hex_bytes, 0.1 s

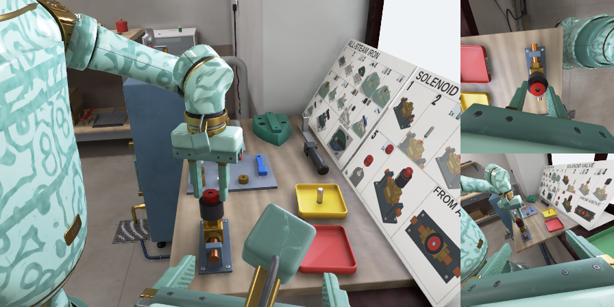R 10 228 218, 16 36 92, 98 4 -19, 110. L -51 342 538, -2 100 -1, -97 -1 26, 37. Camera 465, -2 45 90, 100 5 0

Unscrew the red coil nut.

8008008008008008000007FF8097FF7FA7FF830FFF
